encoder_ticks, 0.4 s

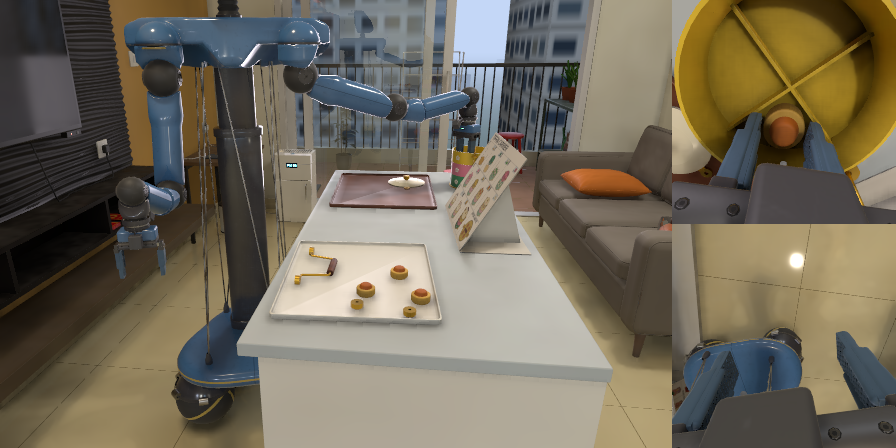R joints 9 4 111 0 -112 -9, 451 -271 788, 5 0 -100, 0 -100 0, 94. L joints 102 65 36 0 -100 16, -55 867 951, 0 1 -100, 89 46 1, 42. Torso joints 607. Base. Camera 1761 34 1361, -93 16 -34, 17 98 -1
2148,2090,3311,2052,776,1949,94,3206,2789,2453,2052,907,2228,42,607,0,0,2048

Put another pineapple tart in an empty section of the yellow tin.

2148,2090,3310,2052,776,1948,94,3206,2757,2530,2052,890,2228,48,607,0,0,2048
